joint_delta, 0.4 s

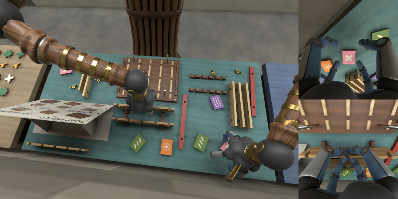R joints 21 76 -111 97 72 -71 37, 599 20 887, 0 0 -100, 71 71 0, 13, tips 0 -17 178, 15 -2 178, -2 15 178, -16 2 177. L joints 48 72 -103 66 78 -71 120, 775 425 869, 0 0 -100, 15 -99 0, 94, tips 0 57 179, 57 0 179, 0 -57 179, -57 0 179. Torso joints 462. Base. Camera 804 115 1604, -32 -9 -94, -11 99 -6

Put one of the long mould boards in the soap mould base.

R519547535584533456543487t500508495i488505494m504488493r511494494 L500500500501500500500501t500500500i500500500m500500500r500500500 B500500500
